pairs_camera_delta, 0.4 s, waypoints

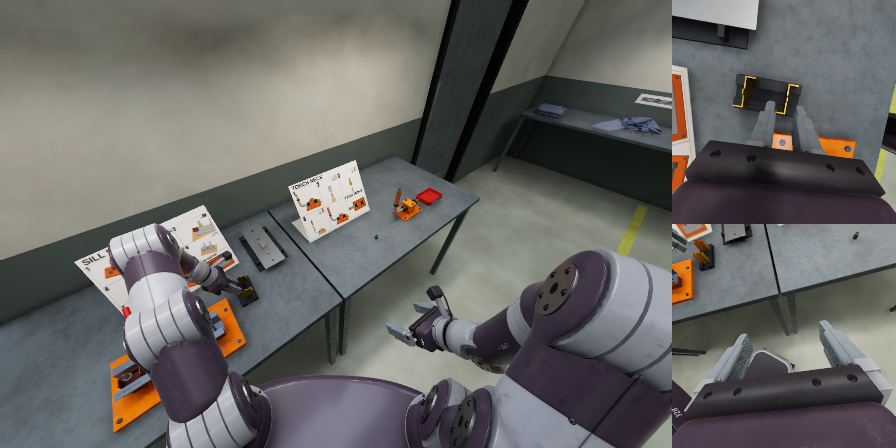R 187 253 604, -39 15 91, 83 -38 41, 94. L -383 239 850, 32 50 80, 58 57 -58, 27. Base. Camera 1710, 0 -73 -69

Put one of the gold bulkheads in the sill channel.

R: position x=+0 y=+0 z=+0 rotation rx=+0.1 ry=+0.0 rz=+0.0 | L: position x=+20 y=+32 z=+43 rotation rx=-0.5 ry=+0.0 rz=+0.0 | base forward=+0 left=+0 turn_left=+0.0
